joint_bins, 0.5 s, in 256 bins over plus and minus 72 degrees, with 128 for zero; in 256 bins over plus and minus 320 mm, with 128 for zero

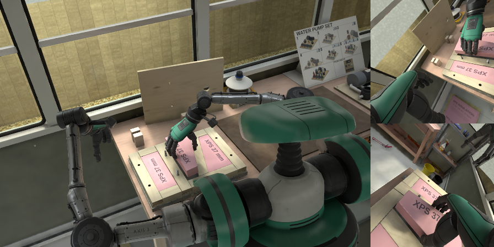R joints 107 9 -89 79 109 -62 -28, 478 154 92, 3 -5 -100, -8 100 -6, 67, tips 15 4 124, 20 86 125, 4 86 125, -12 87 121, -28 82 109. L joints 99 89 -58 97 104 -86 -15, 463 440 223, -3 1 -100, -89 45 4, 80, tips 15 1 125, 21 -94 125, 4 -94 126, -13 -95 121, -28 -95 107. Torso joints 189. Base. Camera -435 434 950, 76 -24 -60, -34 -94 -6

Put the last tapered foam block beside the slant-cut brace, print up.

127 127 127 129 126 130 130 138 128 128 128 128 128 128 128 128 128 128 128 128 128 128 128 128 128 128 128 128 128 128 213 128 128 128 128 128 128 128 128 128 128 128 128 128 128 128 128 128 128 128
